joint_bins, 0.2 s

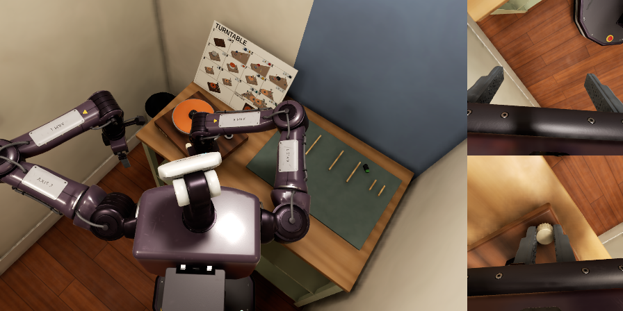R joints 100 6 -114 97 -66 7 -21, 412 23 61, 0 0 -100, -36 93 0, 22. L joints 134 68 -129 125 -84 15 72, 384 302 188, 0 0 -100, -94 -34 0, 110. Torso joints 753. Base. Camera -202 -37 1293, 47 -4 -88, 3 -100 6

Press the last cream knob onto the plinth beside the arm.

128 128 129 129 128 128 129 73 129 129 128 129 128 128 128 255 128 128 128 128
